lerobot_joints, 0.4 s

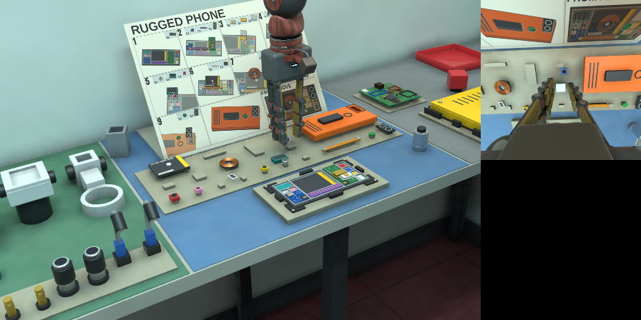R joints -33 42 20 85 0 32 26, 557 338 41, -1 0 -100, 12 -99 0, 31. Torso joints 255. Camera -375 778 545, 83 -29 -48, -36 -93 -6
{"j1.pos": -32.7, "j2.pos": 42.4, "j3.pos": 20.4, "j4.pos": 85.4, "j5.pos": 0.0, "j6.pos": 31.8, "j7.pos": 25.6, "grip.pos": 23, "t1.pos": 255.2}

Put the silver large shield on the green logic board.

{"j1.pos": -32.7, "j2.pos": 42.8, "j3.pos": 20.6, "j4.pos": 85.2, "j5.pos": -0.1, "j6.pos": 31.3, "j7.pos": 25.7, "grip.pos": 23, "t1.pos": 255.2}
